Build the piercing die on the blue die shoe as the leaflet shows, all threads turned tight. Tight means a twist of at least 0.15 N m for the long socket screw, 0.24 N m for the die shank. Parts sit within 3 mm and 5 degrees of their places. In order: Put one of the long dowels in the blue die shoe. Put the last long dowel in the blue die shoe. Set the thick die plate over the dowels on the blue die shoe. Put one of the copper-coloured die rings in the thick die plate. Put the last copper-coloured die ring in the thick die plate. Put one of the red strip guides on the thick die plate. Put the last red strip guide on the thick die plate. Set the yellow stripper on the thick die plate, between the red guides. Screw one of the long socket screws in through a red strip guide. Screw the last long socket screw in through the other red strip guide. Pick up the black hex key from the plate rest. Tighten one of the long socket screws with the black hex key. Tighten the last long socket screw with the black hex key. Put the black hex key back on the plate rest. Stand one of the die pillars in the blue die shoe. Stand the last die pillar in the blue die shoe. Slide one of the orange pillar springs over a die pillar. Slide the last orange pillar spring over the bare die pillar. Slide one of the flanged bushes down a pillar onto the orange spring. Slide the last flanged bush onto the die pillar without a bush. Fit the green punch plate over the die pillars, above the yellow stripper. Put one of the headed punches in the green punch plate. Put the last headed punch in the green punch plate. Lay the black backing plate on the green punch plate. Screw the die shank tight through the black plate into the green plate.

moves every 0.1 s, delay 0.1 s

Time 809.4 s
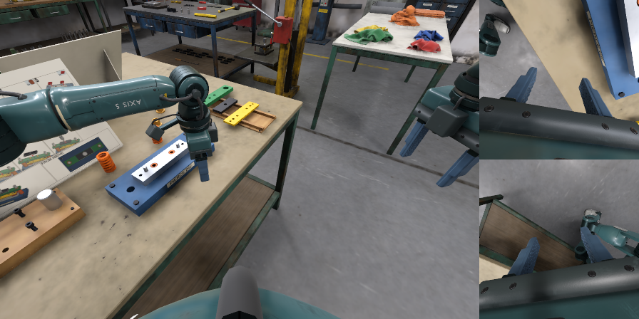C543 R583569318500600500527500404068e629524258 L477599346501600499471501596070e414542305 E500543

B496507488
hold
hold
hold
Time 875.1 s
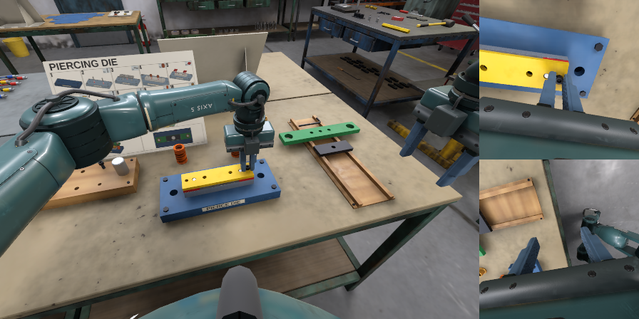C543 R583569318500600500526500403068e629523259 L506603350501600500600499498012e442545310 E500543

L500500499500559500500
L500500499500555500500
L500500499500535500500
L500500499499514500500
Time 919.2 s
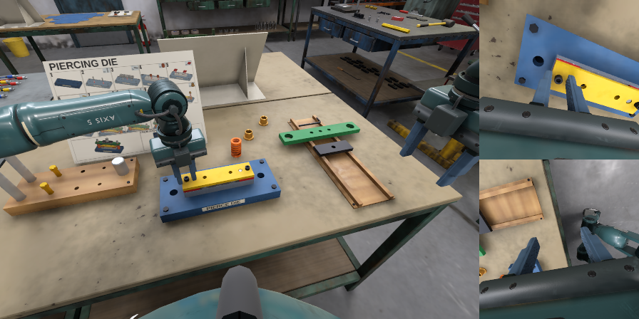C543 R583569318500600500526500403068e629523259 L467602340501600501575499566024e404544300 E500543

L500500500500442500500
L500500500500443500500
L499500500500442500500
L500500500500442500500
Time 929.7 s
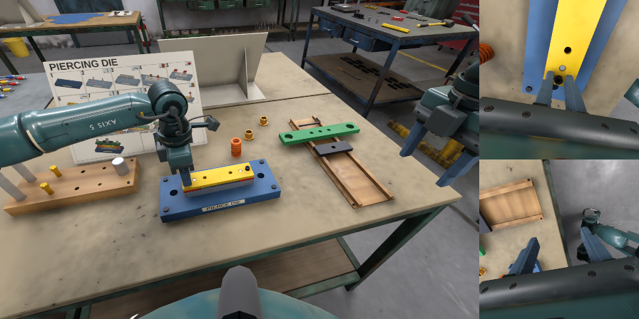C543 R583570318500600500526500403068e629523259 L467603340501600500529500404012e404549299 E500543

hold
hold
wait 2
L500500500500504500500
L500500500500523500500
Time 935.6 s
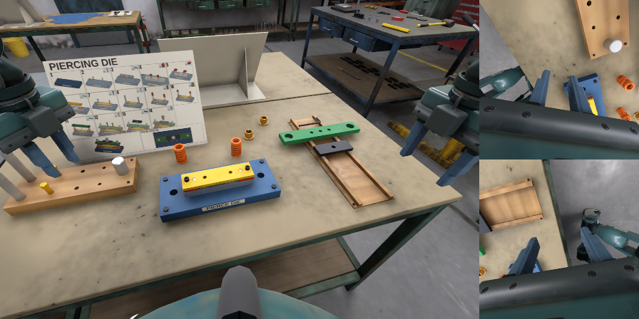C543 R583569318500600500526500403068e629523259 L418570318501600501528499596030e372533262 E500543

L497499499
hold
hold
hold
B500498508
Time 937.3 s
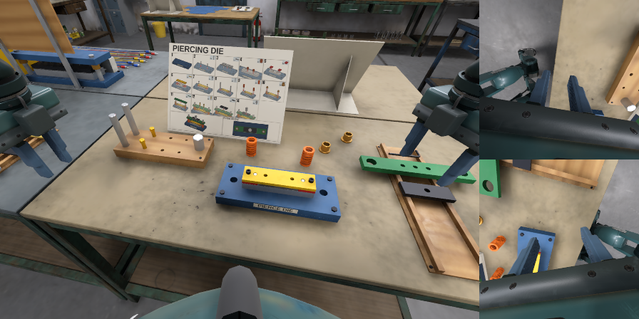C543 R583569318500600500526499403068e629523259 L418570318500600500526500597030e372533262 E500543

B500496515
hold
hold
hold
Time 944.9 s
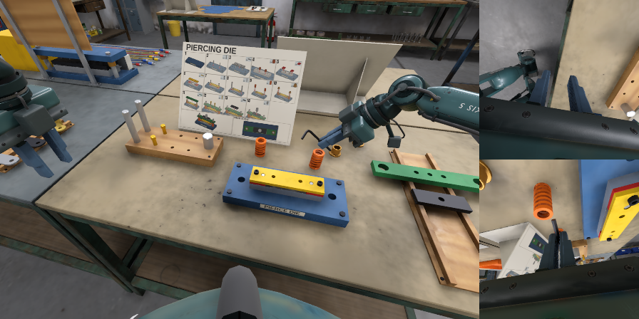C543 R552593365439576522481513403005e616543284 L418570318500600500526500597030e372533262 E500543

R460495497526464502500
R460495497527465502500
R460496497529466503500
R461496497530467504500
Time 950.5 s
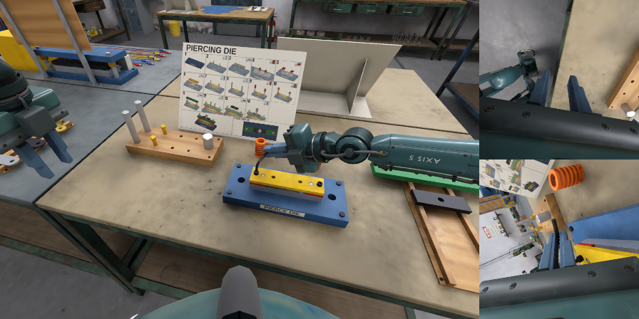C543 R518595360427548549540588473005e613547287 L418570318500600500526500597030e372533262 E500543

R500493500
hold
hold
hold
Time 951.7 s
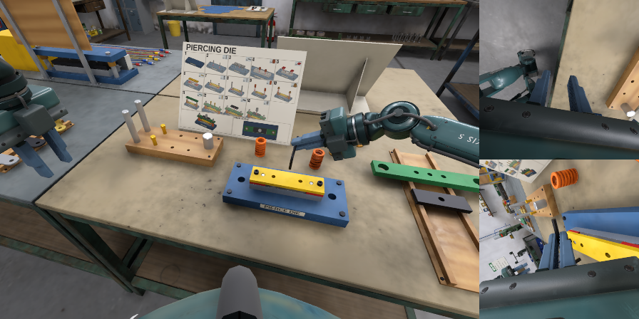C543 R542587354418552523550586487005e622553275 L418570318500600500526500597030e372533262 E500543

R536509491501486501500
R523511494501491501500
R512509497500495500500
hold
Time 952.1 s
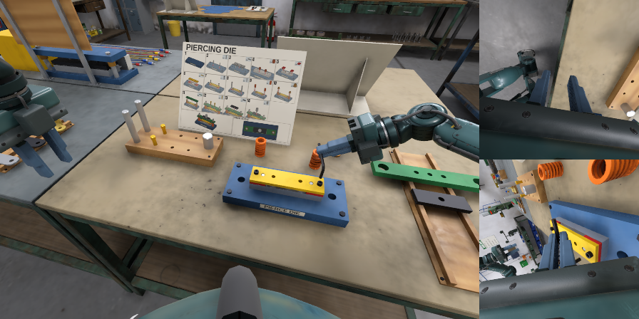C543 R551590352415551513550586494005e622555273 L418570318500600500526500597030e372533262 E500543

hold
hold
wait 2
R499503500500500501500
R498507500501499501500
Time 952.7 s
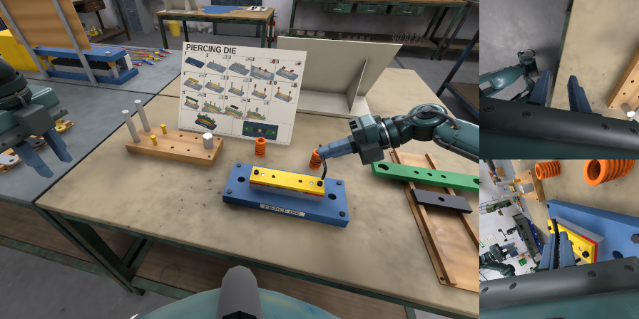C543 R551590352415551513550586494005e622555274 L418570318500600500526500597030e372533262 E500543

R498508500
R499507500
R500505500
R500505500
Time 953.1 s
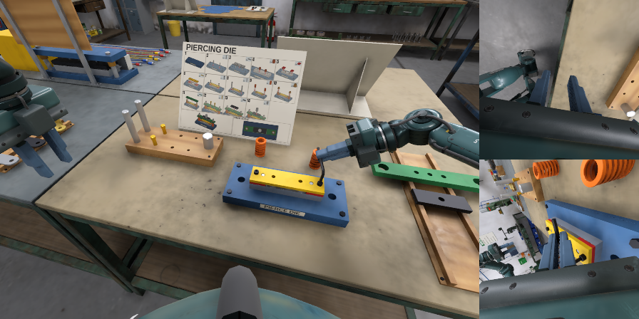C543 R550594352414550513550587495005e621557274 L418570318500600500526500597030e372533262 E500543

R500504500
hold
hold
R504500500500508500500
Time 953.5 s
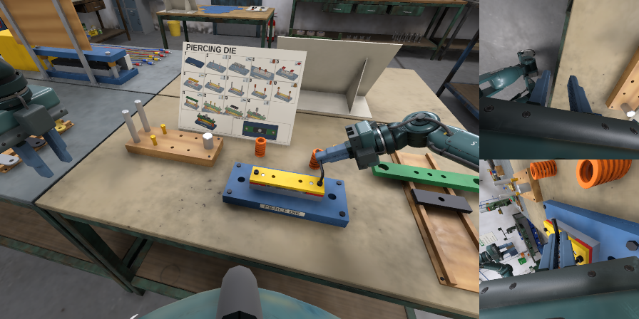C543 R550595352414550513550587495005e621557274 L418570318500600500526500597030e372533262 E500543

R508500499500516500500
R510500498500519500500
R509500498500518500500
R510500497499518500500
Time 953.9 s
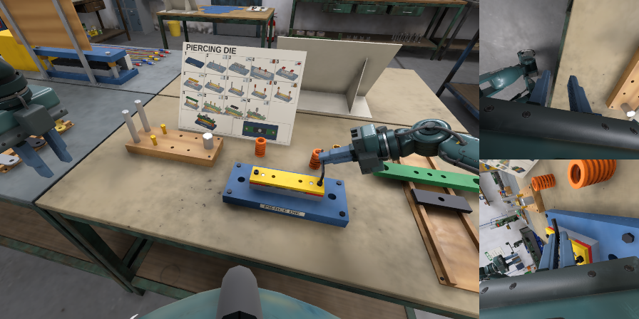C543 R553594352419550531548587486005e627555265 L418570318500600500526500597030e372533262 E500543

R510500496498519501500
R510500495498518501500
R509500495498516501500e508487484
R509500494498514501500e506486488
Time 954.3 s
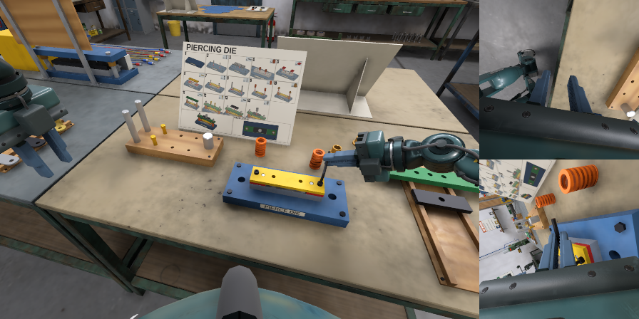C543 R556594351429549550543587475005e631551258 L418570318500600500526500597030e372533262 E500543

R508501494497514501500
R508501494497512501500
R507500494497510502500
R505500495497507502500
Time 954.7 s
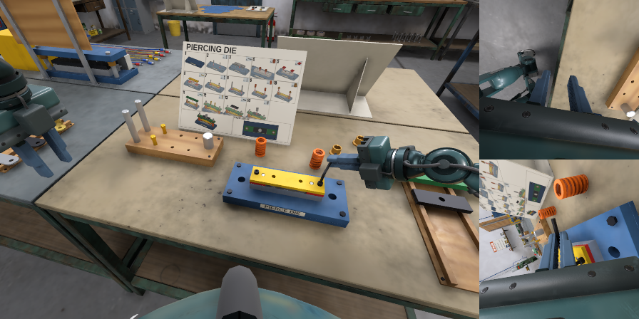C543 R558594350438549562538587469006e632547255 L418570318500600500526500597030e372533262 E500543

hold
R503500496
hold
R503500496497501501500
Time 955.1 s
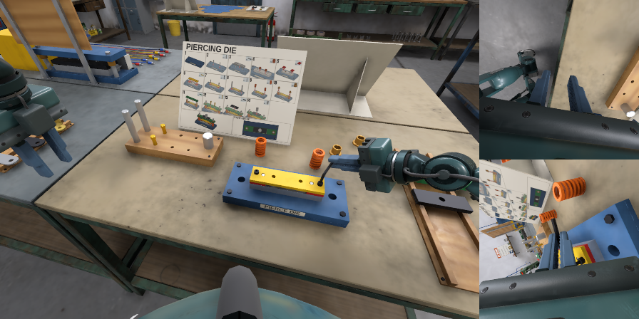C543 R559594349440549564536587467006e632546254 L418570318500600500526500597030e372533262 E500543

R502501497497497500500
R500500498497494501500
R499500499498492501500
R497500500498491501500
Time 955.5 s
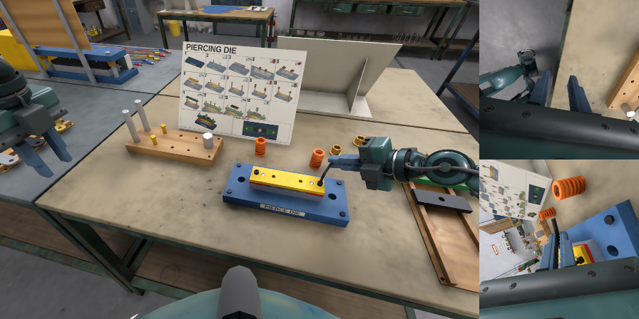C543 R558595350435549558539587469005e632548255 L418570318500600500526500597030e372533262 E500543

R497500500499492500500
R497499500499494500500
R498500499499496500500
hold
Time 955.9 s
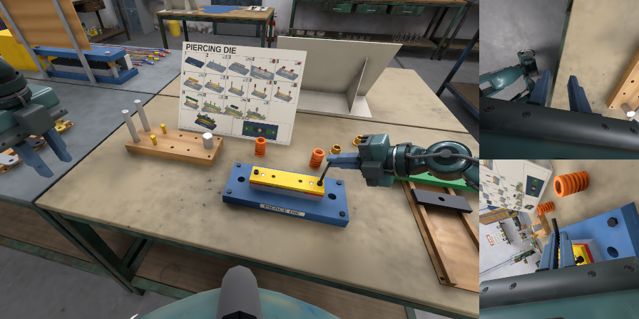C543 R557594350431549553540587472005e631549257 L418570318500600500526500597030e372533262 E500543

hold
R499500499500500500500
R499500500
R499497500
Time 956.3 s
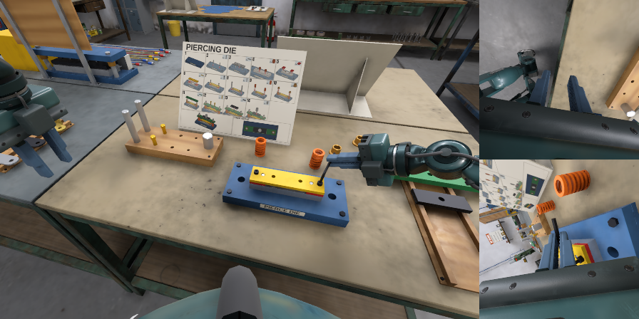C543 R557594350431549553540587472005e631549257 L418570318500600500526500597030e372533262 E500543

R499494500
R500494500
hold
hold
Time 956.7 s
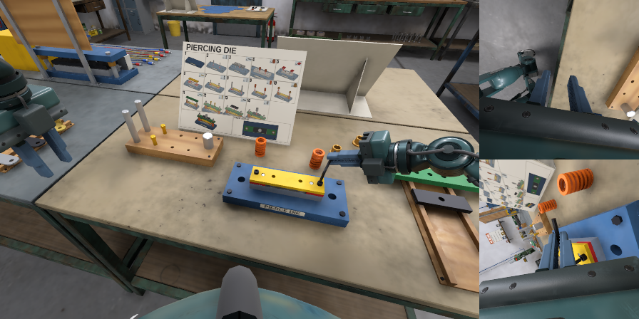C543 R557592350431549553540587472005e631549257 L418570318500600500526500597030e372533262 E500543

hold
R501491500499501500500
R503483501497503502500
R510482503489509506500
R518488505480516510500
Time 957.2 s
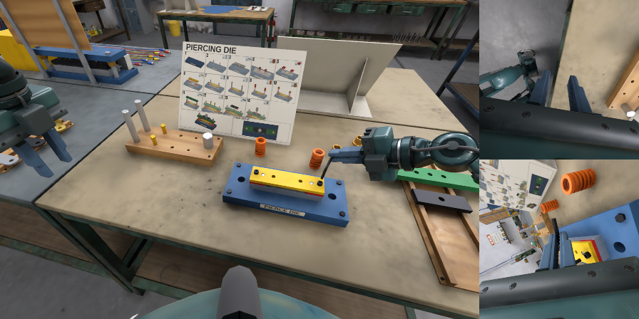C543 R559587351432551553535586463005e632547256 L418570318500600500526500597030e372533262 E500543

R524496507473523513500
R527503508471527514500e501490500
R528507508471529515500
R529508508472530515500
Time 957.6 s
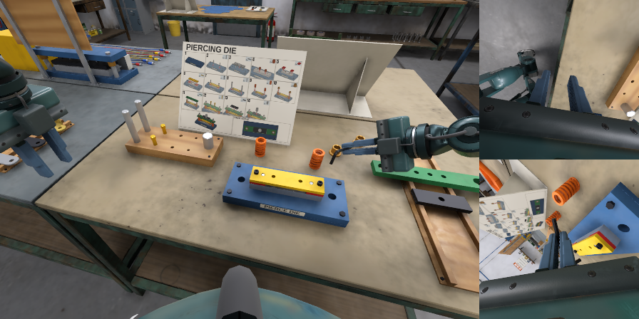C543 R568587353439558554504570429005e632543256 L418570318500600500526500597030e372533262 E500543

R529509508472532516500
R528508508474533516500
R528508508475533516500
R529508508476534516500
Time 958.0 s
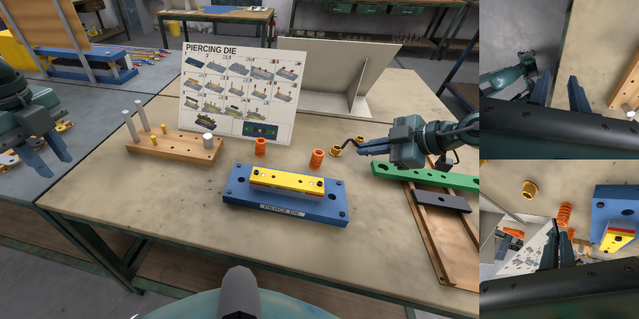C543 R580591357450567555455534417005e632542256 L418570318500600500526500597030e372533262 E500543

R529508508477535516500
R528508508479536516500
R528508508481537516500
R529508508482538515500
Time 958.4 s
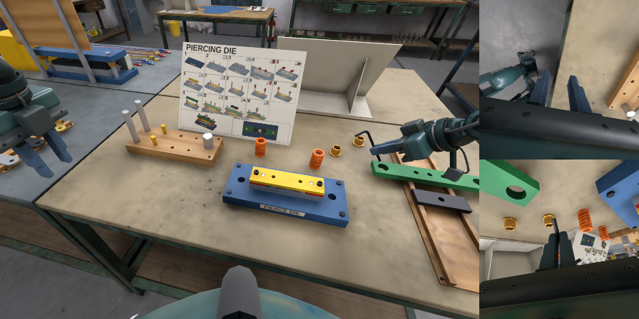C543 R594595361462574555413490452005e631542258 L418570318500600500526500597030e372533262 E500543

R529507508483538515500e498495506 Le500501500
R529507508484539516500e498494507
R529507508486540516500
R529508507488539516500
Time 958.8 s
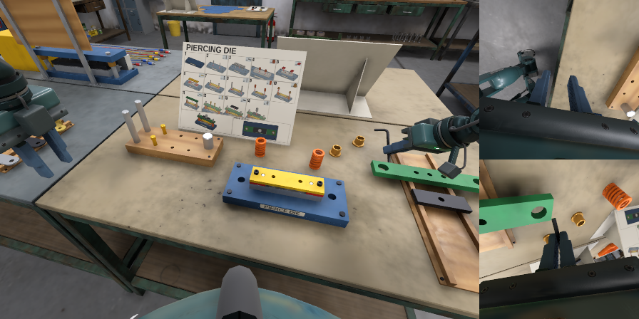C543 R606598364475580554407464510005e630540261 L418570318500600500526500597030e372533262 E500543

R529507507489540516500
R529508507490541515500
R529507508492541515500
R529507508494541515500
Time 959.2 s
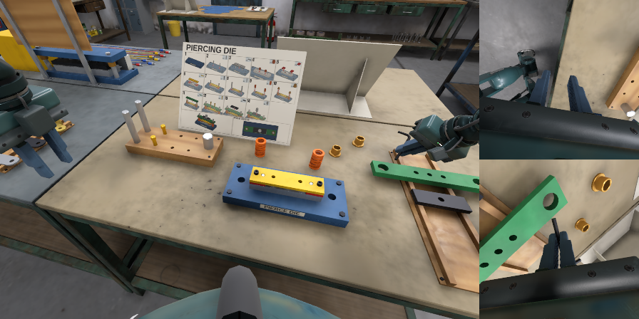C543 R617601367486583554434452557005e629540264 L418570318500600500526500597030e372533262 E500543

R529509508495541515500
R528511507496541515500e495499512
R526514506498538514500e495500511
R523516506500533511500e495501511
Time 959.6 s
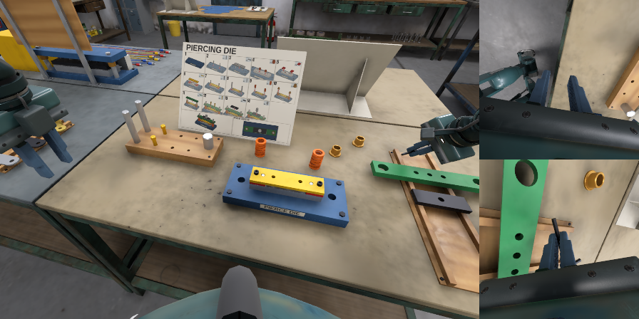C543 R629605370498585553489447584005e627541268 L418570318500600500526500597030e372533262 E500543

R516516504500524508500
R510512503500515505500
R505507501500507502500
hold
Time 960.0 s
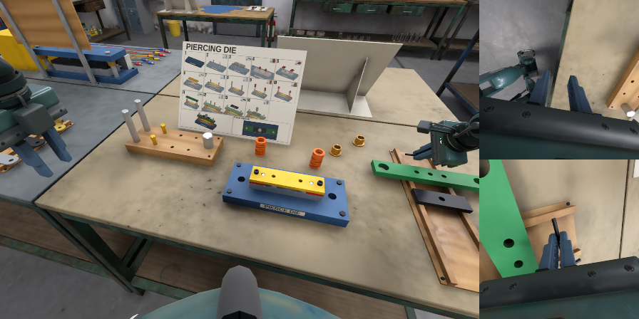C543 R635610371505585552520448583005e625541271 L418569318500600500526500597030e372533262 E500543

R500500500500501500500
hold
hold
R500506499500499500500
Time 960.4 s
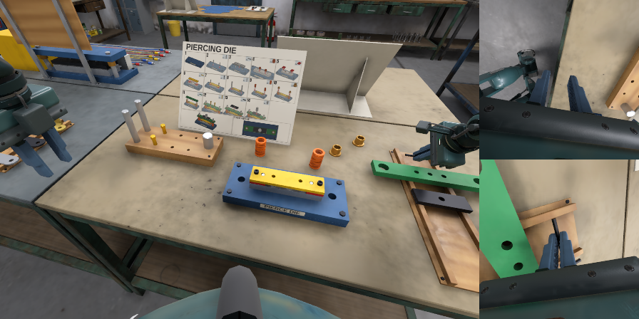C543 R635611372505585552522448583005e625541271 L418569318500600500526500597030e372533262 E500543

R500511499
R500512499501499500500
R499509500
hold
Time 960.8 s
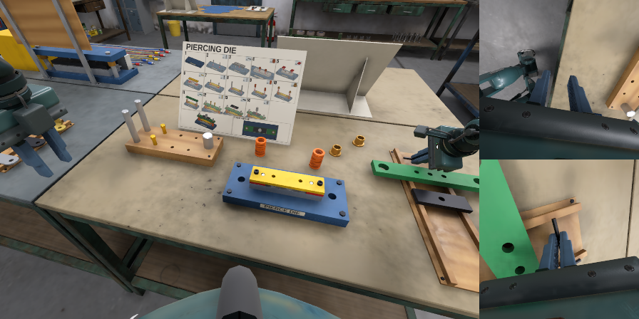C543 R635615371505585553521447583005e625543272 L418569318500600500526500597030e372533262 E500543

hold
R500501500
hold
R500501500500500500510
hold
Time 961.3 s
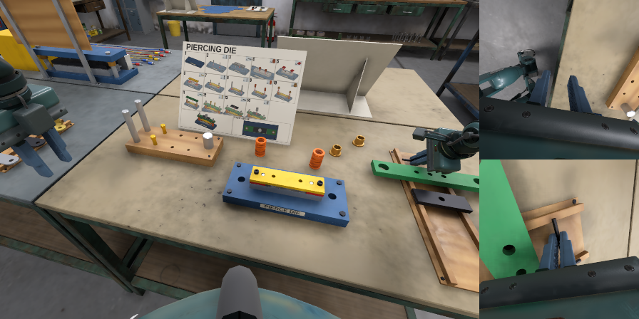C543 R635615371505585553521447582007e625543272 L418569318500600500526500597030e372533262 E500543

hold
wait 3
R500500499
R500496496
R499490493
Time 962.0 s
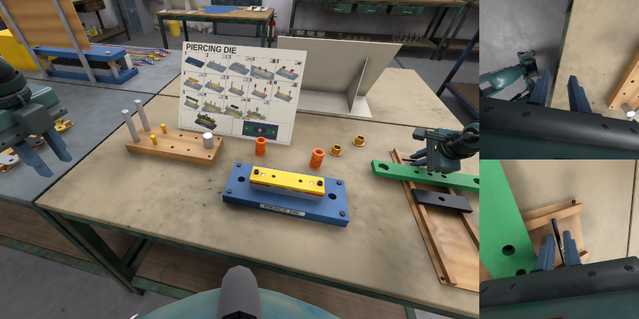C543 R635615371505585553521447582015e625543271 L418569318500600500526500597030e372533262 E500543

R499486493
R499487494
R500493496
hold
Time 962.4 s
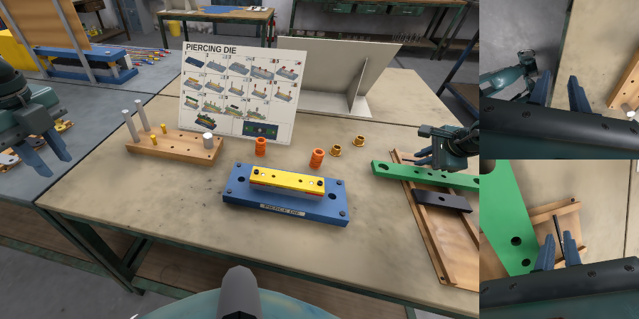C543 R635610368505585553521447582015e627541267 L418569318500600500526500597030e372533262 E500543

hold
hold
R500489500
R498479499499498499500
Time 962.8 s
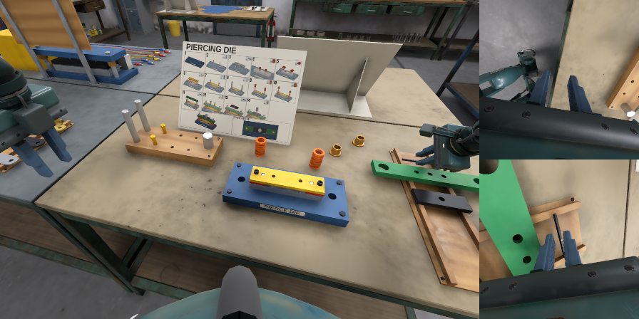C543 R634609368505585553521447583015e627540267 L418569318500600500526500597030e372533262 E500543

R493472494497488493500
R487472488494477487500
R482477483492468483500
R479482480492463481500
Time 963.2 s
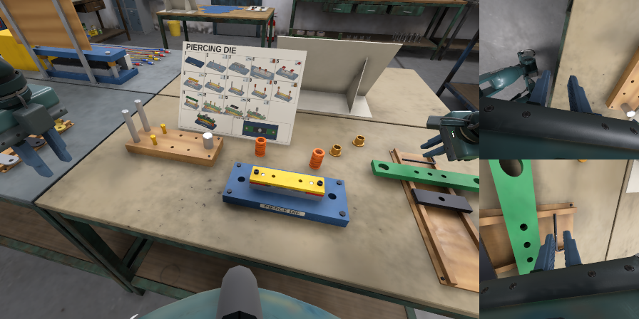C543 R630598363504588548488453587015e629537263 L418569318500600500526500597030e372533262 E500543

R478485479491460481500
R478487478491459482500
R478487478491458483500e502493493
R478487479491458484500
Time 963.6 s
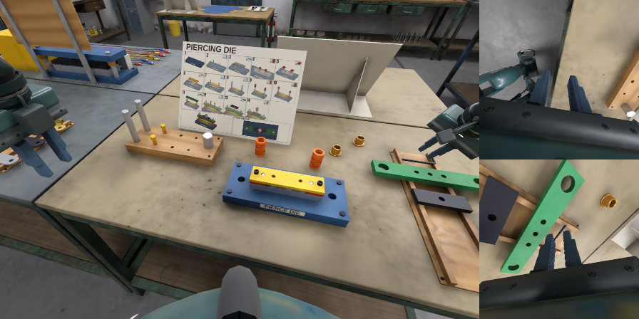C543 R620592354503592539430474566015e631535259 L418569318500600500526500597030e372533262 E500543

R477486479491457485500
R477487478491457486500
R478487478491456487500
R478487479491456488500
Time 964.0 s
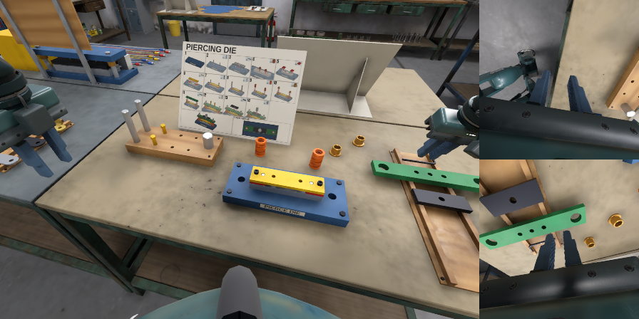C543 R611586345503596529401499513015e631533257 L418569318500600500526500597030e372533262 E500543

R477487479492456489500
R477486478492455490500e500493498
R478486478492455491500
R478486479492455493500
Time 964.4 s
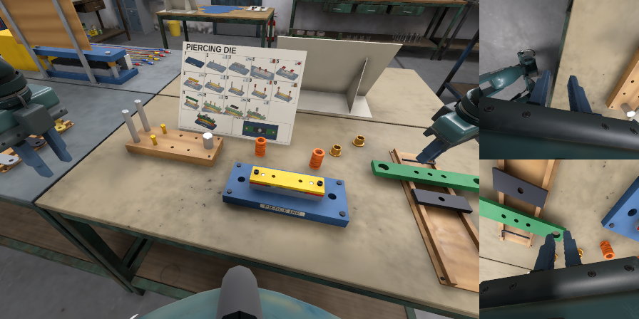C543 R600580335502598519419513443015e631531256 L418570318500600500526500597030e372533262 E500543

R477487479491455494500
R477487478492455495500
R477486478492454496500
R478486478492454497500e497492505
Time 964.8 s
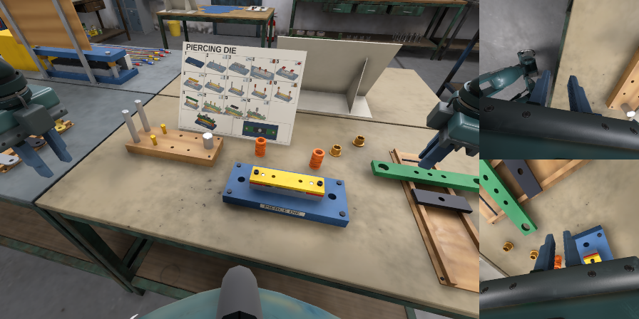C543 R591574325501600508473508404015e631530258 L418570318500600500526500597030e372533262 E500543

R479487480493457498500e497491505
R481489482494462499500
R486491487495472500500
R491495491496481500500
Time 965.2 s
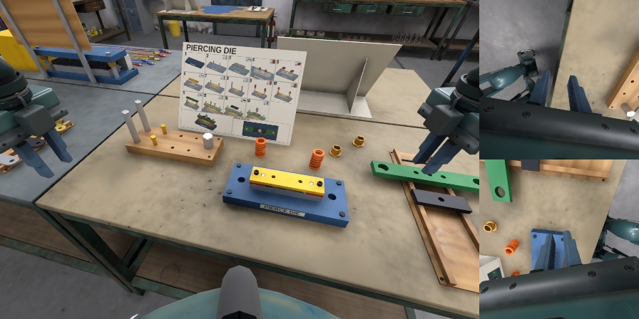C543 R584570319501600502518501402015e630527260 L418570318500600500526500597030e372533262 E500543

R496497496498491500500
hold
R500500500
hold
B500500499
B500500492
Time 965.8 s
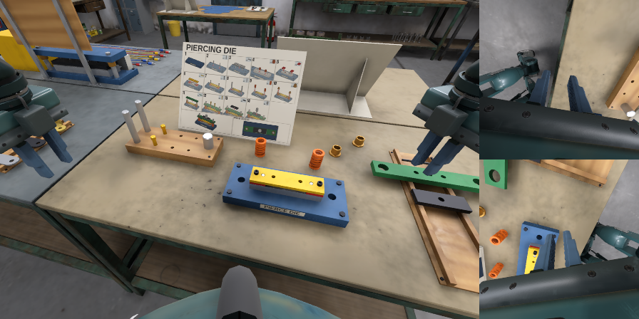C543 R583569318501600500526500403015e629527260 L418570318500600500526500597030e372533262 E500543

B500500479
B500500464
B500500450
B500500439
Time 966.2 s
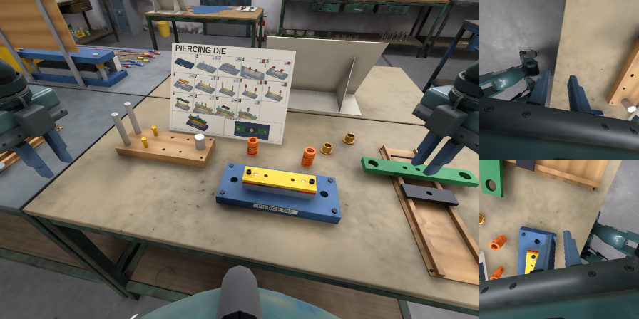C543 R583569318501600500526500403015e629527260 L418570318500600500526500597030e372533262 E500543

B500500431
B500500427
B500500426
B501500427
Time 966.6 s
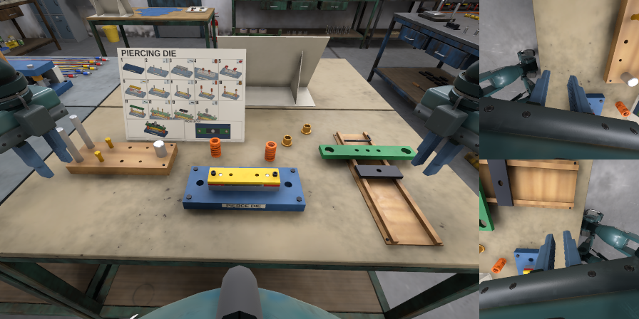C543 R583569318500600500526500403015e629527260 L418570318500600500526500597030e372533262 E500543

B501500433
B500500442
B500500455
B500500468
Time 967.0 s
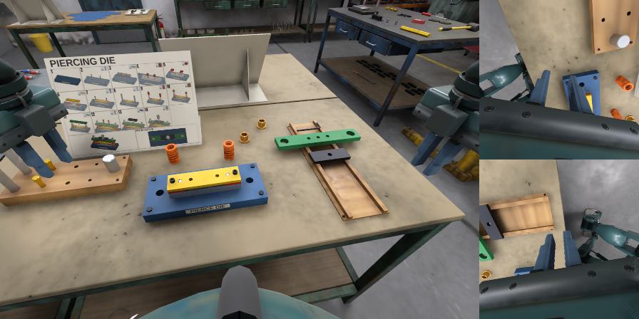C543 R583569318500600500526500403015e630527258 L418570318500600500526501597030e372533264 E500543

B500500483
hold
hold
hold
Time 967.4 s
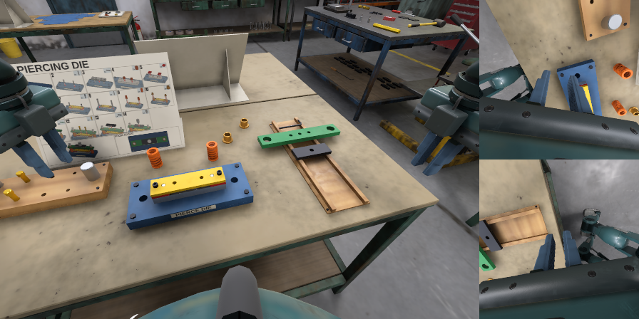C543 R583569318500600500526500403015e629527260 L418570318500600500526500597030e372533262 E500543

hold
hold
L493501502501493501510
L484502505501485501500
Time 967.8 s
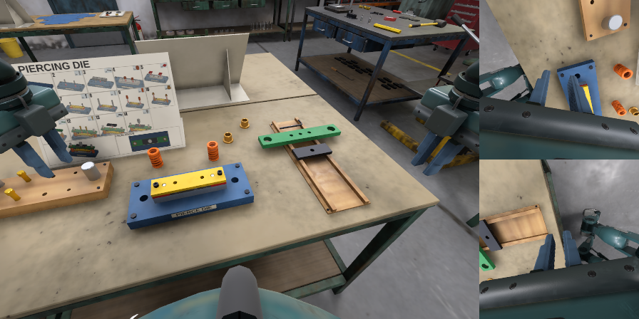C543 R583569318501600500526500403015e629527260 L417570318499600500523500597032e371533262 E500543

L473503509502474501500
L464503511503466502500
L459503513505461502500
L457504513505459502500
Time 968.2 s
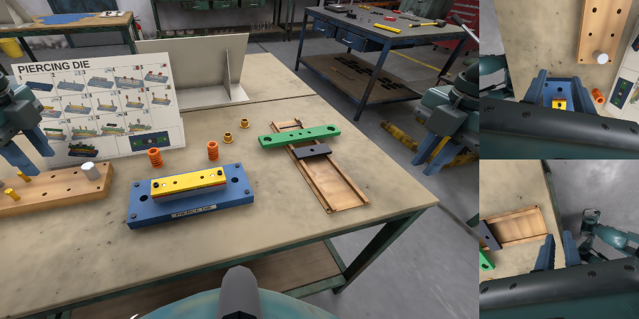C543 R583569318501600500526500403015e629527260 L401571323496600504470495595040e370535258 E500543

L456504514506457501500
L456504514506458501500
L456504514507458501500
L456504514507458500500
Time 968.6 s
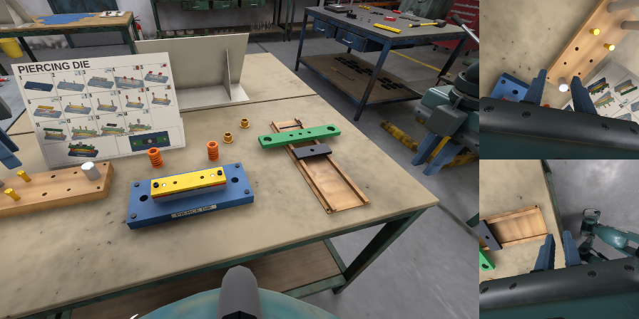C543 R583569318501600500526500403015e629527260 L385573329493599508425489566040e369536254 E500543

L456504514507458500500
L456504514508458499500e501497500
L457504514508458499500
L456503514509458498500
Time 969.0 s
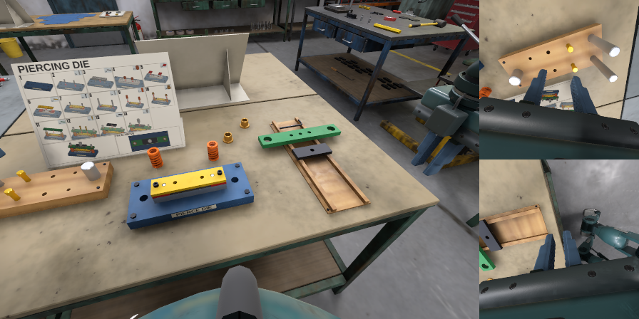C543 R583569318501600500526500403015e629527260 L364574335488598513401488501040e369535254 E500543

L456504515509459498500
L456505515510459498500
L459506514510461497500
L464507512509466497500
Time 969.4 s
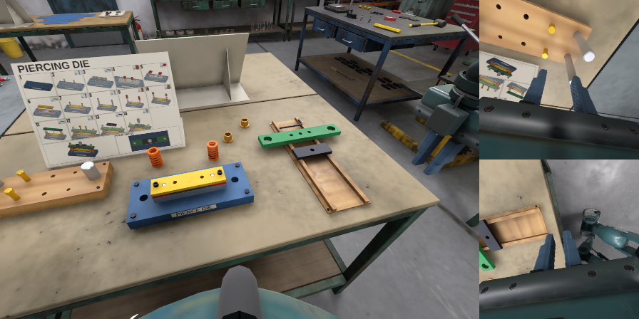C543 R583569318501600500526500403015e629527260 L346577341484597518416497445040e370536258 E500543

L473508509507474498500
L483508506504483499500
L492506503502492500500
L498502502501498500500
